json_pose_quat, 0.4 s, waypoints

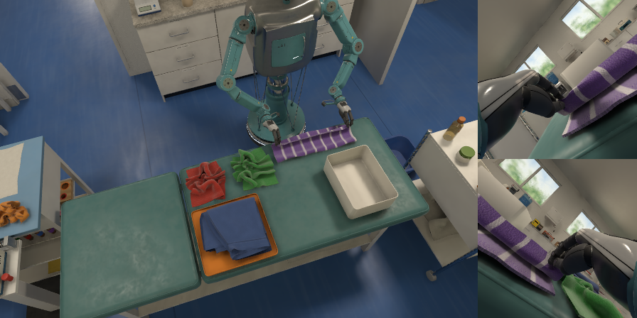R 548 -206 743, 74 0 -67, 67 0 74, 0, tips 14 52 120, 23 47 122, 3 58 126. L 561 217 743, 74 0 -67, -67 0 -74, 0, tips 15 -45 122, 21 -58 126, 3 -54 125. Base. Camera 1545 -624 2253, -54 10 -84, 28 96 -7
{"right": {"position": [0.548, -0.206, 0.743], "rotation": [0.287, 0.647, 0.646, 0.287], "gripper": 0.000, "thumb": [0.014, 0.052, 0.120], "index": [0.023, 0.047, 0.122], "middle": [0.003, 0.058, 0.126]}, "left": {"position": [0.561, 0.217, 0.743], "rotation": [0.289, -0.646, 0.645, -0.287], "gripper": 0.000, "thumb": [0.015, -0.045, 0.122], "index": [0.021, -0.058, 0.126], "middle": [0.003, -0.054, 0.125]}, "base": [0.000, 0.000, 0.000]}

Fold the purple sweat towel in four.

{"right": {"position": [0.539, -0.206, 0.730], "rotation": [0.297, 0.642, 0.640, 0.300], "thumb": [0.019, 0.069, 0.110], "index": [0.019, 0.037, 0.116], "middle": [0.004, 0.047, 0.120]}, "left": {"position": [0.551, 0.217, 0.730], "rotation": [0.301, -0.640, 0.640, -0.301], "thumb": [0.019, -0.070, 0.109], "index": [0.019, -0.034, 0.115], "middle": [0.004, -0.046, 0.121]}}
